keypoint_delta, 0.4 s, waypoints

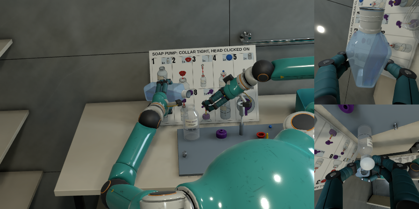R 125 794 1452, -72 61 32, -40 1 -91, 23, tips 0 -20 145, 12 20 146, -12 18 146. L -15 795 1549, 29 7 95, 15 98 -11, 55, tips 0 38 145, 12 -35 146, -12 -35 146. Base. Camera 1768, -4 48 88, 100 7 0

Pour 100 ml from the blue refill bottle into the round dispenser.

R500499500494501487506501512t500528486i500475488m500480492 L500502500497485501502513497t500460486i500532490m500530492 B500500500
